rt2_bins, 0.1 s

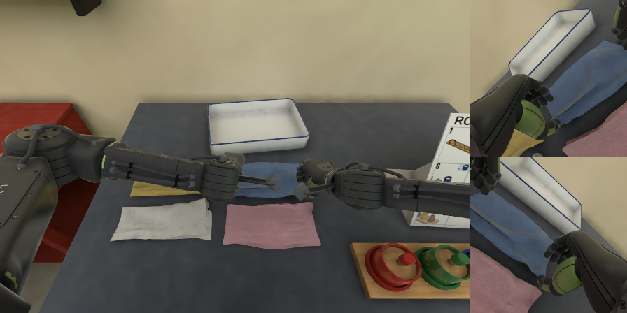R 423 -197 49, 9 3 -100, 99 13 9, 35, tips 15 22 124, 21 73 125, 4 72 125, -13 72 121, -27 75 109. L 438 -4 58, 9 -2 -100, -99 12 -10, 36, tips 15 -21 124, 21 -72 125, 4 -72 125, -12 -73 121, -27 -75 109. Base. Head 0 50. Camera 99 -2 571, 64 0 -77, 0 -100 0

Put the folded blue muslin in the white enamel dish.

0 128 128 127 128 128 128 159 128 128 128 128 128 128 128 128 128 128 128 128 128 128 128 127 128 125 128 128 128 159 128 128 128 128 128 128 128 128 128 128 128 128 128 128 128 128 128 128 128 128
